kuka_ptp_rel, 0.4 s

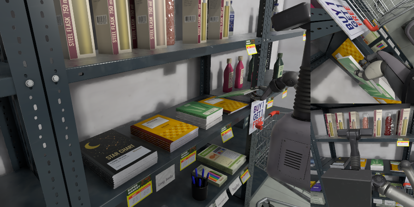R joints 108 126 105 139 88 66 20, 361 -389 129, 100 -9 3, 3 0 -100, 7, tips 13 27 105, 20 46 106, 3 47 106, -11 45 103. Torso joints 595. Base. Camera -72 729 459, 68 -65 -32, -70 -71 -5

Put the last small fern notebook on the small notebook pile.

PTP_REL {A1 -3.20, A2 -5.27, A3 5.44, A4 -2.77, A5 8.17, A6 15.80, A7 -0.97}
GRIP(30.2)
SET_thumb({thumb_x -0.2, thumb_y -10.6, thumb_z -0.1})
SET_index({index_x -0.2, index_y 14.9, index_z -0.6})
SET_middle({middle_x 0.4, middle_y 13.8, middle_z 0.0})
SET_ring({ring_x 0.4, ring_y 11.2, ring_z -0.2})
